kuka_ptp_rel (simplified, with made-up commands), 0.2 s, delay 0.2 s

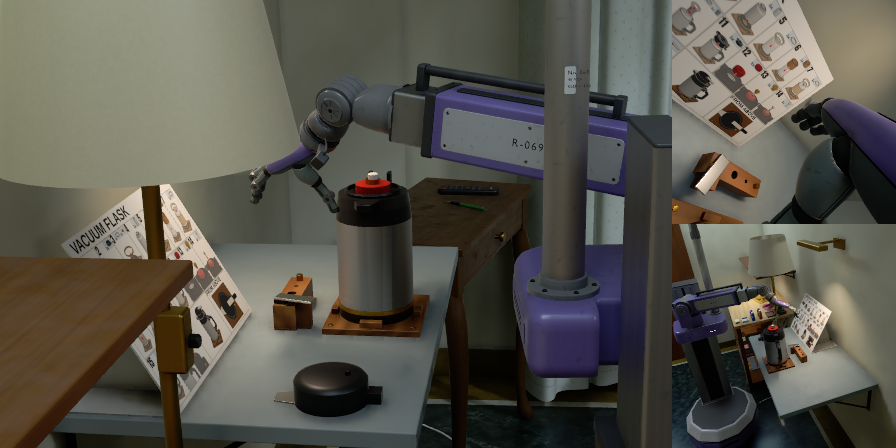R joints -64 97 37 -14 -54 -13, 369 559 237, 37 -8 -93, 29 96 4, 93, tips 15 -23 116, 21 116 111, 4 118 114, -12 119 111, -29 114 88. Torso joints 706. Base. Camera -1295 340 694, 96 9 -28, 8 -100 -4

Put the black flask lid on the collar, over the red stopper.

PTP_REL {A1 -4.82, A2 -2.02, A3 -5.2, A4 -7.31, A5 -4.78, A6 18.71}
